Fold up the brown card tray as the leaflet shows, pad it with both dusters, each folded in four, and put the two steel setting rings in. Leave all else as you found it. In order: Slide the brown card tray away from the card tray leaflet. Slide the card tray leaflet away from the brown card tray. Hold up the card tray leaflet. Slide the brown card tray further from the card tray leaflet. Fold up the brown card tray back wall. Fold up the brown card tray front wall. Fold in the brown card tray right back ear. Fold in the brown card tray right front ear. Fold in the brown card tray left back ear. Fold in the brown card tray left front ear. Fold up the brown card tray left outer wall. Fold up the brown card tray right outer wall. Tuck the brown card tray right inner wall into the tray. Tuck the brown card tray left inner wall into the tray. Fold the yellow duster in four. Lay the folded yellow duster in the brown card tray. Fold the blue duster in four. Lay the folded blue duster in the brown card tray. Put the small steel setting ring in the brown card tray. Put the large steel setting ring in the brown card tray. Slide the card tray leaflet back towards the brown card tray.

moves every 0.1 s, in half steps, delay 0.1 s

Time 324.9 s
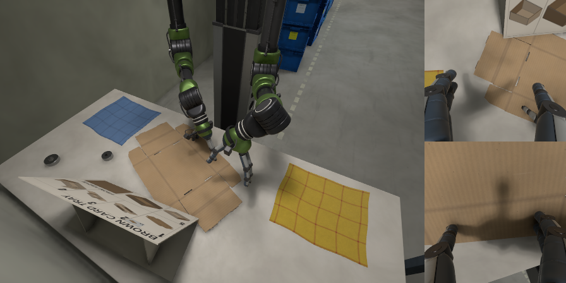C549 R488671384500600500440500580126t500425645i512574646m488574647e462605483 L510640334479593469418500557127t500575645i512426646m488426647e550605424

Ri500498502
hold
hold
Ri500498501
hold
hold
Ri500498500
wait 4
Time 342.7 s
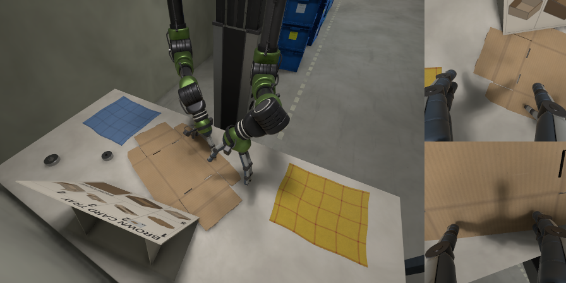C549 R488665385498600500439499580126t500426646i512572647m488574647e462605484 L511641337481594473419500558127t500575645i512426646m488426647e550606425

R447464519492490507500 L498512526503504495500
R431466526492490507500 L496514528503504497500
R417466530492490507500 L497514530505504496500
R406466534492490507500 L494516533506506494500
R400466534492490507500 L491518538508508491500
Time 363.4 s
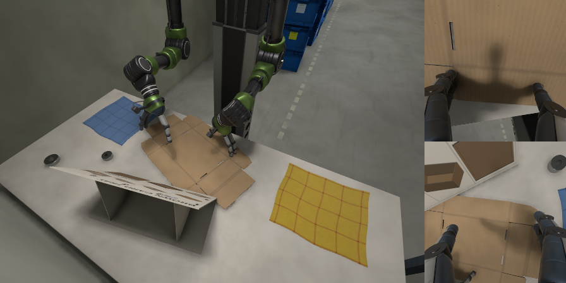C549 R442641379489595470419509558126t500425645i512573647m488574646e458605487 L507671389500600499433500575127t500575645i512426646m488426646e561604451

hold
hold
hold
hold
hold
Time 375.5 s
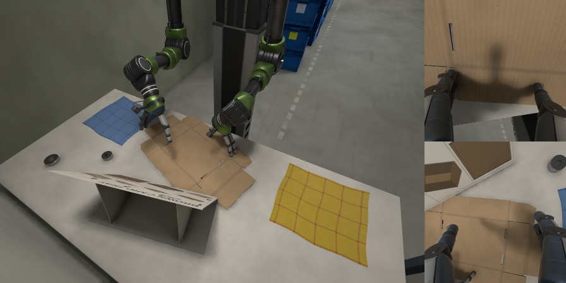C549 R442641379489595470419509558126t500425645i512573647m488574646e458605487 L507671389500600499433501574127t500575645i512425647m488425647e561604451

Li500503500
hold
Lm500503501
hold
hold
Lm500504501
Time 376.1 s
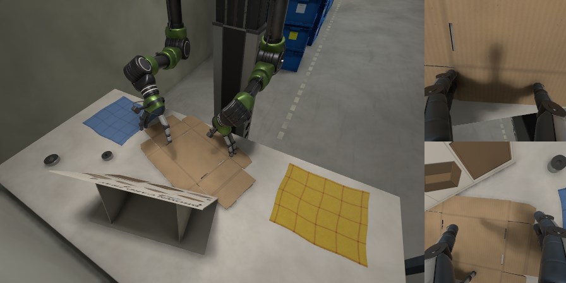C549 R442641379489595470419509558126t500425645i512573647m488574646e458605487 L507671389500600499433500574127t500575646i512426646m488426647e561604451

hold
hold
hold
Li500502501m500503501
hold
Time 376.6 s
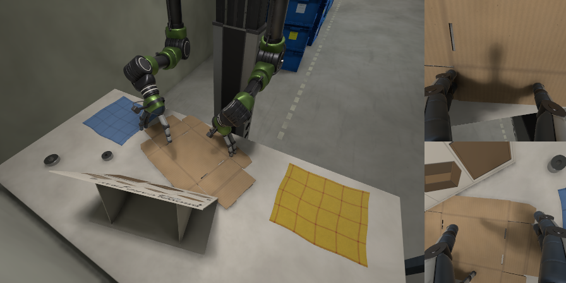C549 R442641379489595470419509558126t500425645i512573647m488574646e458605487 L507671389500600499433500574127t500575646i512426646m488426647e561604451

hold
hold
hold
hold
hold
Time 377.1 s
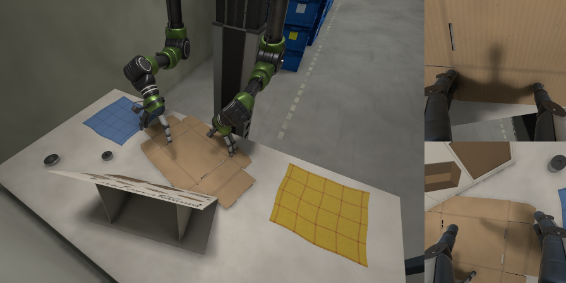C549 R442641379489595470419509558126t500425645i512573647m488574646e458605487 L507671389500600499433500574127t500575646i512426647m488426646e561604451

Lm500502501
hold
hold
hold
hold
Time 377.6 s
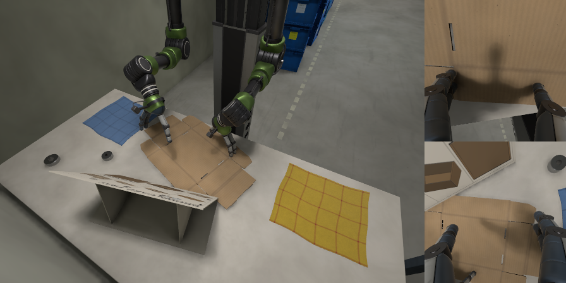C549 R442641379489595470419509558126t500425645i512573647m488574646e458605487 L507671389500600499433500574127t500575646i512426647m488426646e561604451

Lt500495501
hold
hold
hold
Lt500495502
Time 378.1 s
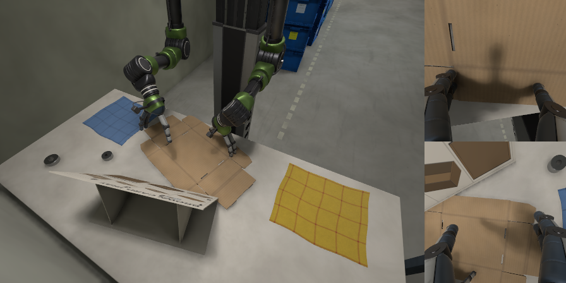C549 R442641379489595470419509558126t500425645i512573647m488574646e458605487 L507671389500600499433501574127t500575645i512426646m488426646e561604451

hold
hold
Lt500495503
hold
Lm500503502
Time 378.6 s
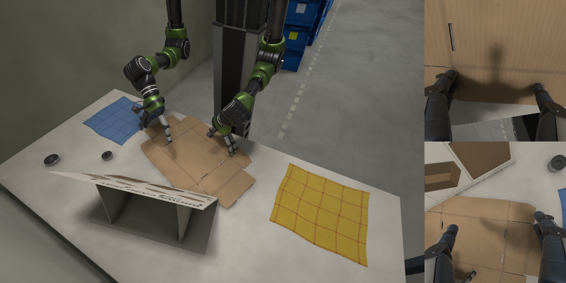C549 R442641379489595470419509558126t500425645i512573647m488574646e458605487 L507671389500600499433501574127t500575645i512426646m488426646e561604451

hold
hold
hold
hold
hold
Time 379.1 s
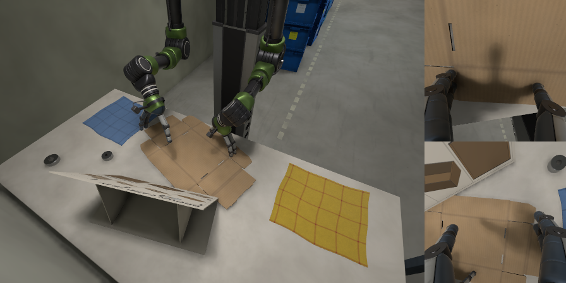C549 R442641379489595470419509558126t500425645i512573647m488574646e458605487 L507671389500600499433500574127t500575646i512426647m488425647e561604451

hold
Lm500504501
Lt500496502
hold
hold
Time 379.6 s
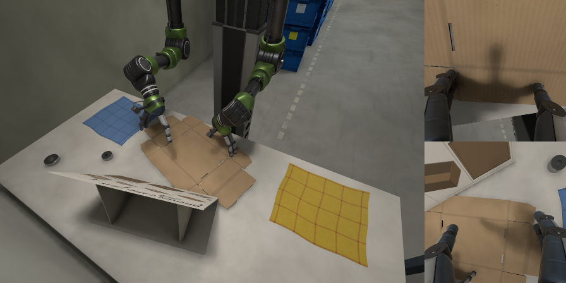C549 R442641379489595470419509558126t500425645i512573647m488574646e458605487 L507671389500600499433500574127t500575646i512426647m488426647e561604451

Lt500495501
Lm500503501
hold
hold
hold
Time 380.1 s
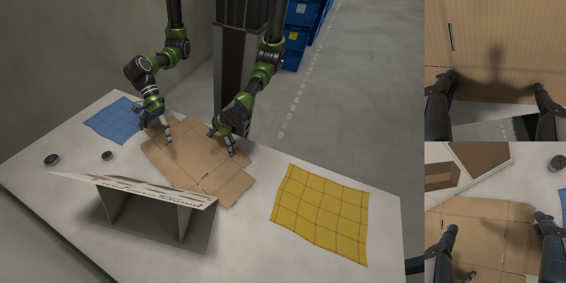C549 R442641379489595470419509558126t500425645i512573647m488574646e458605487 L507671389500600499433501574127t500575645i512426646m488426647e561604451

hold
hold
hold
Lt500496502
hold
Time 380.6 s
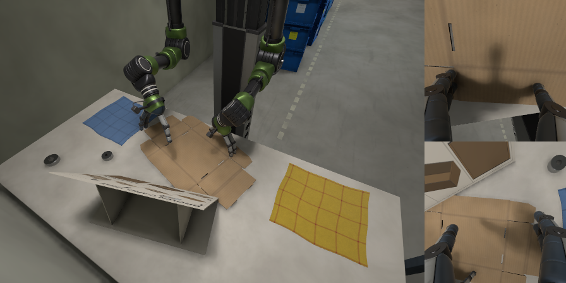C549 R442641379489595470419509558126t500425645i512573647m488574646e458605487 L507671389500600499433501574127t500575645i512426646m488426646e561604451

hold
hold
Lt500496502
hold
hold
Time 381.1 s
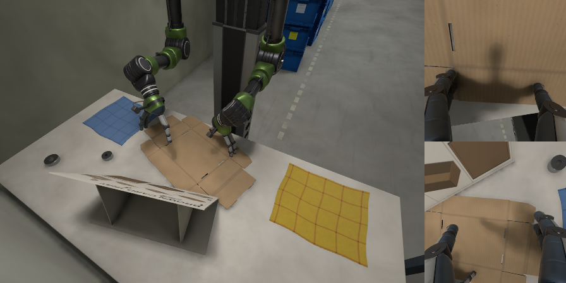C549 R442641379489595470419509558126t500425645i512573647m488574646e458605487 L507671389500600499433501574127t500575645i512426647m488426647e561604451

Lt500495502
hold
hold
hold
Li500503501m500502501
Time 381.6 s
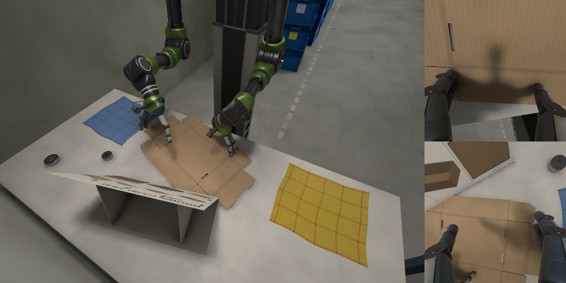C549 R442641379489595470419509558126t500425645i512573647m488574646e458605487 L507671389500600499433501574127t500575646i512426646m488426647e561604451

hold
hold
hold
Lt500496502i500502502
hold
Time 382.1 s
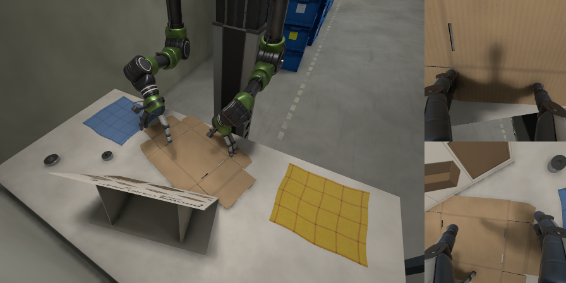C549 R442641379489595470419509558126t500425645i512573647m488574646e458605487 L507671389500600499433500574127t500575646i512426646m488426646e561604451

hold
Li500503501
hold
hold
hold
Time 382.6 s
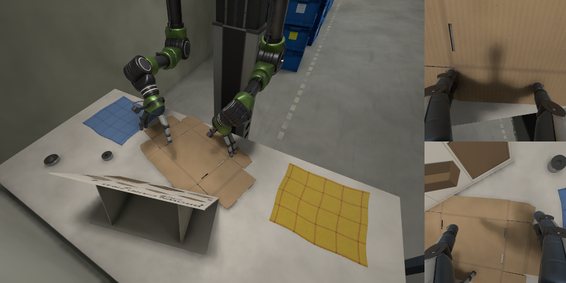C549 R442641379489595470419509558126t500425645i512573647m488574646e458605487 L507671389500600499433500574127t500575646i512426647m488426647e561604451

hold
hold
hold
Li500504501m500502501
hold
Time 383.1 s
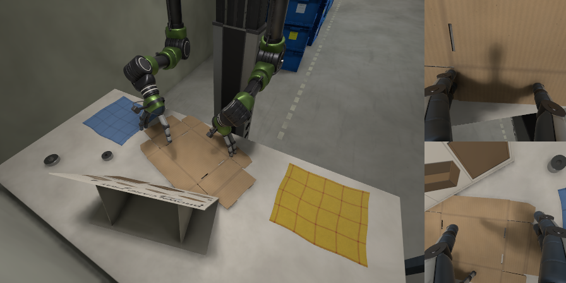C549 R442641379489595470419509558126t500425645i512573647m488574646e458605487 L507671389500600499433500574127t500575646i512426647m488426647e561604451

hold
Li500503501m500502501
hold
hold
hold
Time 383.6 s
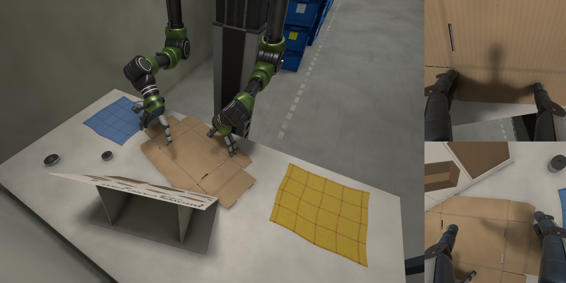C549 R442641379489595470419509558126t500425645i512573647m488574646e458605487 L507671389500600499433500574127t500575646i512426647m488425647e561604451

hold
Lm500503501
Lt500495501
hold
Lm500503501
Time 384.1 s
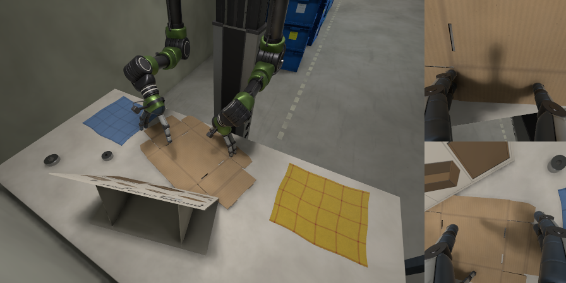C549 R442641379489595470419509558126t500425645i512573647m488574646e458605487 L507671389500600499433501574127t500575645i512426646m488425646e561604451

Li500503501
hold
hold
Lm500503501
Lt500495503
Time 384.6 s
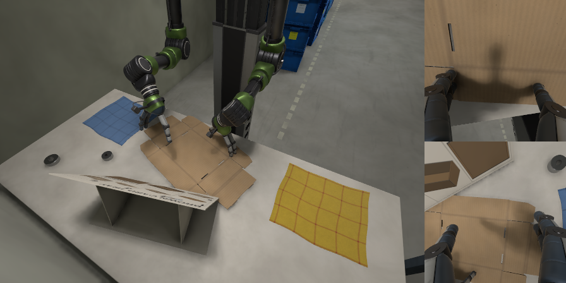C549 R442641379489595470419509558126t500425645i512573647m488574646e458605487 L507671389500600499433501574127t500575645i512426646m488426646e561604451

hold
hold
Lt500495502
hold
hold
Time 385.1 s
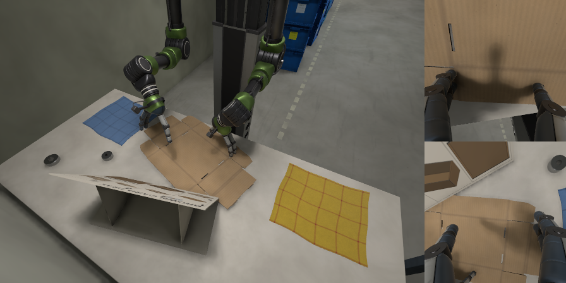C549 R442641379489595470419509558126t500425645i512573647m488574646e458605487 L507671389500600499433500574127t500575646i512426646m488426646e561604451

hold
hold
Lm500503502
hold
hold
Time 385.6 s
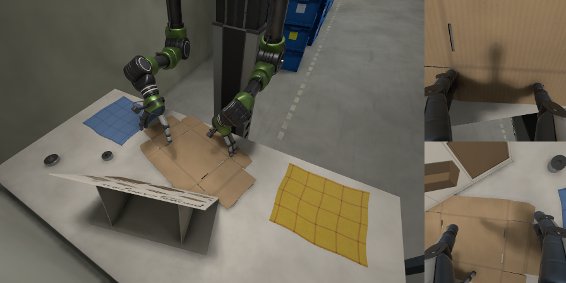C549 R442641379489595470419509558126t500425645i512573647m488574646e458605487 L507671389500600499433500574127t500575646i512426646m488426647e561604451

hold
hold
Lm500504501
Lt500496502
hold
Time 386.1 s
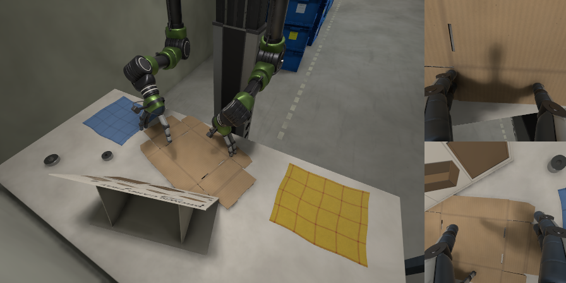C549 R442641379489595470419509558126t500425645i512573647m488574646e458605487 L507671389500600499433501574127t500575646i512426646m488426647e561604451

hold
hold
hold
Li500502501
hold
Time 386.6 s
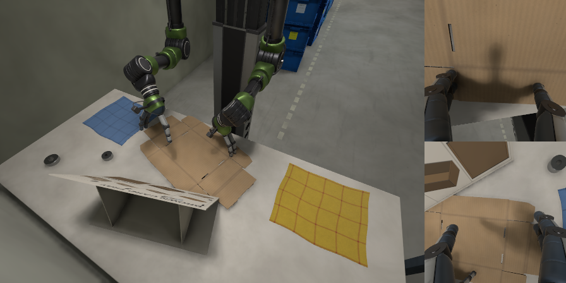C549 R442641379489595470419509558126t500425645i512573647m488574646e458605487 L507671389500600499433500574127t500575646i512427647m488426647e561604451

hold
hold
Li500502501
hold
Lt500495501
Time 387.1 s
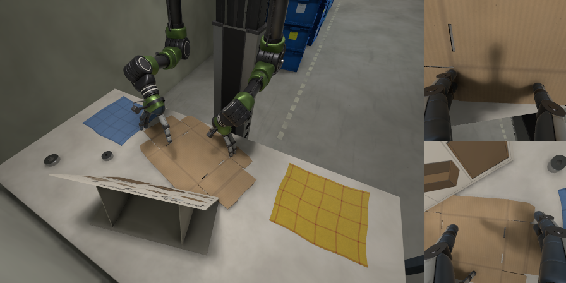C549 R442641379489595470419509558126t500425645i512573647m488574646e458605487 L507671389500600499433500574127t500575646i512426647m488426647e561604451

hold
hold
Li500502501m500503501
hold
Lm500502501
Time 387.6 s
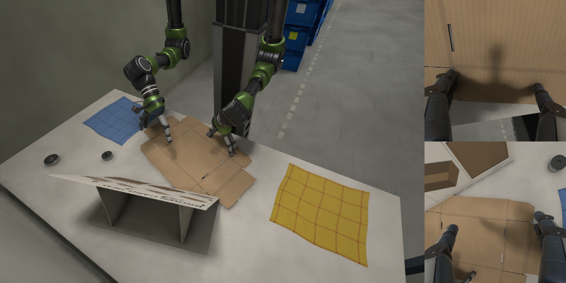C549 R442641379489595470419509558126t500425645i512573647m488574646e458605487 L507671389500600499433501574127t500575645i512426647m488426646e561604451

Lt500496502i500502501
hold
Lt500496503
hold
hold
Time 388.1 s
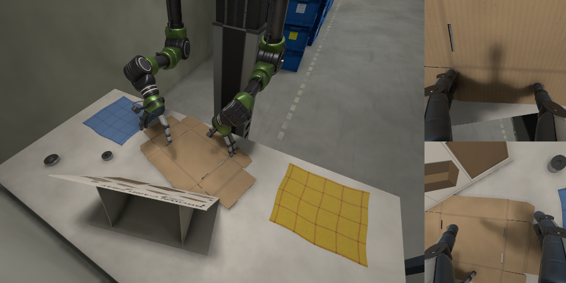C549 R442641379489595470419509558126t500425645i512573647m488574646e458605487 L507671389500600499433501574127t500575646i512426647m488426647e561604451

Lt500495502
hold
hold
hold
Lt500496501
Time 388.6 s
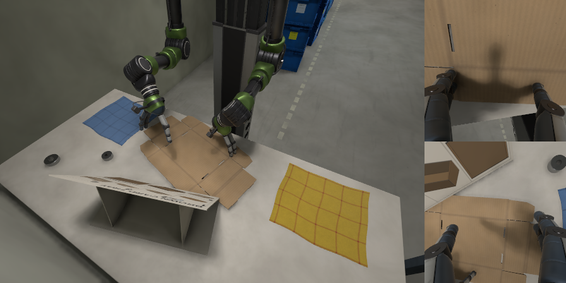C549 R442641379489595470419509558126t500425645i512573647m488574646e458605487 L507671389500600499433500574127t500575646i512426647m488426647e561604451

hold
hold
hold
hold
hold
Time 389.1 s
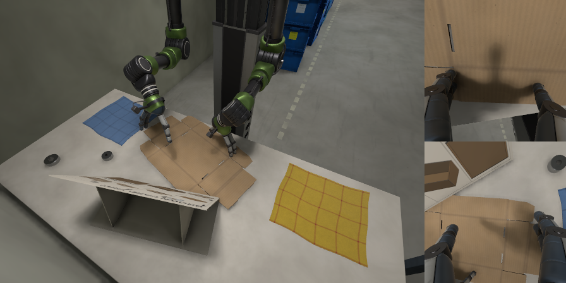C549 R442641379489595470419509558126t500425645i512573647m488574646e458605487 L507671389500600499433501574127t500575645i512426647m488426647e561604451

hold
Li500503500
hold
hold
hold
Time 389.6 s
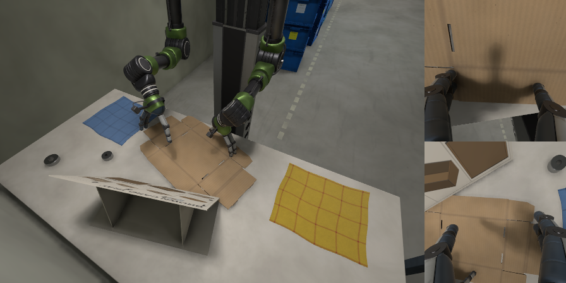C549 R442641379489595470419509558126t500425645i512573647m488574646e458605487 L507671389500600499433500574127t500575645i512426646m488426646e561604451

Li500502501
hold
hold
hold
hold
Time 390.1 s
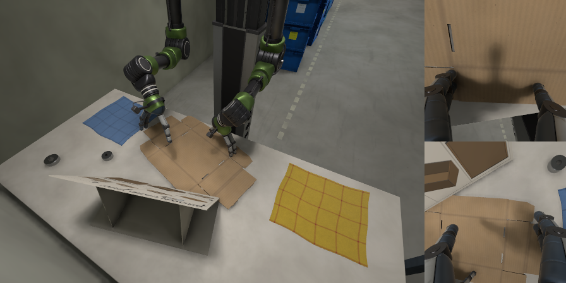C549 R442641379489595470419509558126t500425645i512573647m488574646e458605487 L507671389500600499433501574127t500575645i512427646m488426646e561604451

Li500501501m500503501
hold
hold
Li500502501
Lm500503501
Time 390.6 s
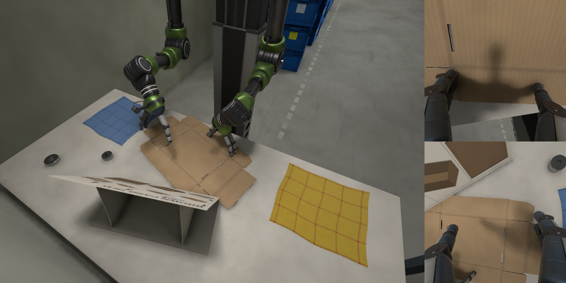C549 R442641379489595470419509558126t500425645i512573647m488574646e458605487 L507671389500600499433501574127t500575645i512426646m488426646e561604451

Lt500496502
Lm500503502
Lm500503502
hold
hold
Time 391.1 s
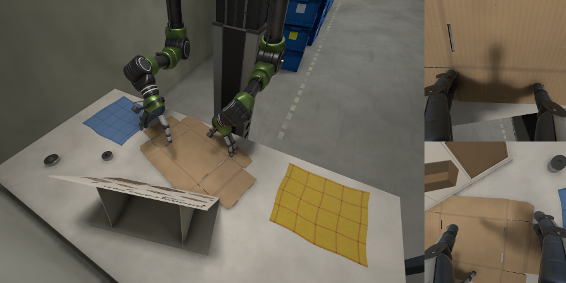C549 R442641379489595470419509558126t500425645i512573647m488574646e458605487 L507671389500600499433501574127t500575646i512426647m488426647e561604451

Li500502501
Lm500504501
hold
hold
Lt500495502
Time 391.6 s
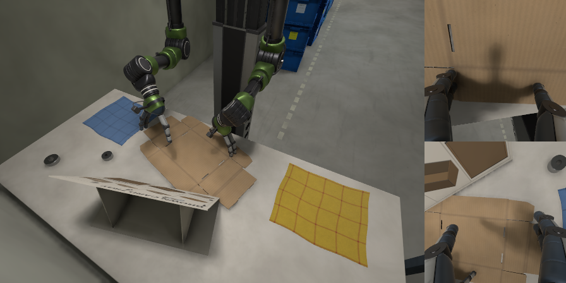C549 R442641379489595470419509558126t500425645i512573647m488574646e458605487 L507671389500600499433501574127t500575646i512426647m488426647e561604451

hold
hold
hold
Lm500503501
hold
hold
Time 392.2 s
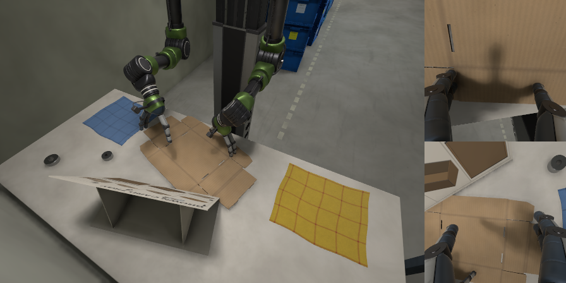C549 R442641379489595470419509558126t500425645i512573647m488574646e458605487 L507671389500600499433500574127t500575646i512426647m488426647e561604451

hold
Lm500502501
hold
hold
hold
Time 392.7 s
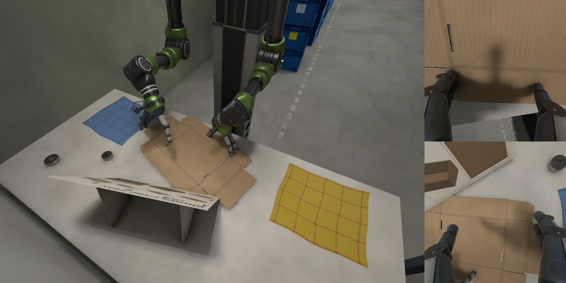C549 R442641379489595470419509558126t500425645i512573647m488574646e458605487 L507671389500600499433501574127t500575646i512426647m488426647e561604451

hold
hold
hold
hold
hold
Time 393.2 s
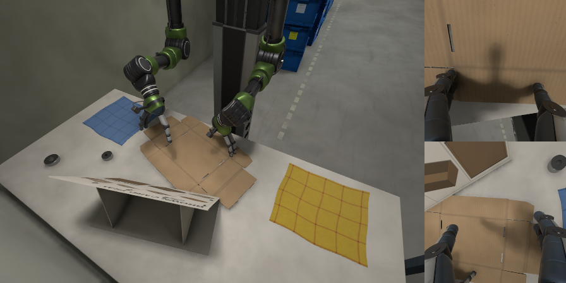C549 R442641379489595470419509558126t500425645i512573647m488574646e458605487 L507671389500600499433500574127t500575646i512426647m488426647e561604451

hold
hold
hold
hold
Lt500496501
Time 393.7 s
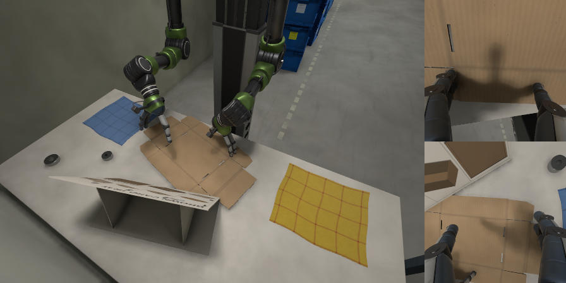C549 R442641379489595470419509558126t500425645i512573647m488574646e458605487 L507671389500600499433500574127t500575646i512426647m488426647e561604451

Li500503501
hold
Lt500496502
hold
hold
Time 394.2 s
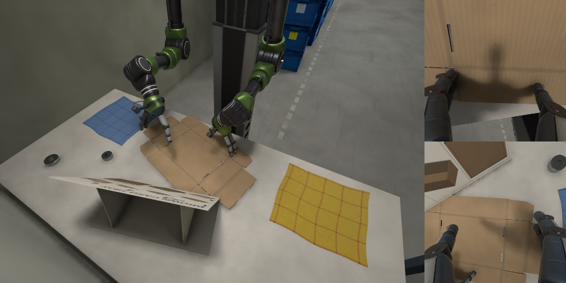C549 R442641379489595470419509558126t500425645i512573647m488574646e458605487 L507671389500600499433501574127t500575645i512426647m488426646e561604451

hold
hold
hold
hold
hold
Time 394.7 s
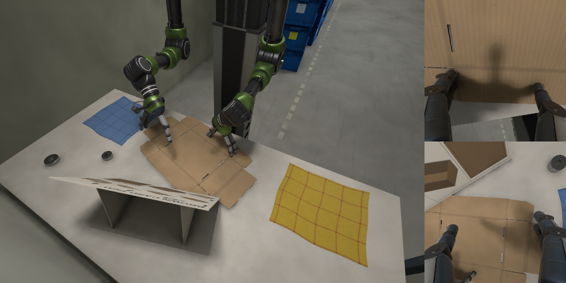C549 R442641379489595470419509558126t500425645i512573647m488574646e458605487 L507671389500600499433501574127t500575645i512426647m488426647e561604451

hold
hold
Lt500495502
hold
hold
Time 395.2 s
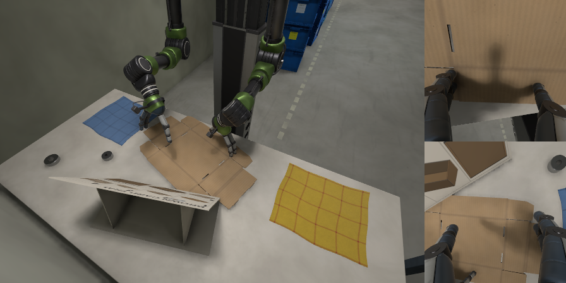C549 R442641379489595470419509558126t500425645i512573647m488574646e458605487 L507671389500600499433501574127t500575645i512426647m488426646e561604451

hold
hold
hold
hold
hold
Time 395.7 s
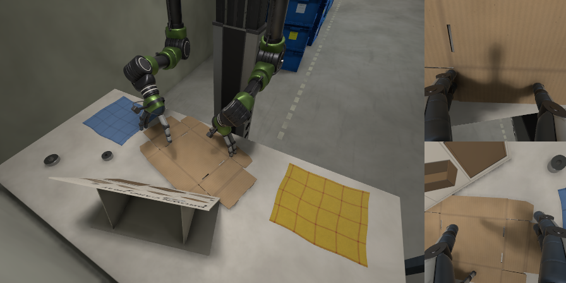C549 R442641379489595470419509558126t500425645i512573647m488574646e458605487 L507671389500600499433500574127t500575645i512426646m488426646e561604451

hold
Lm500503502
hold
hold
hold
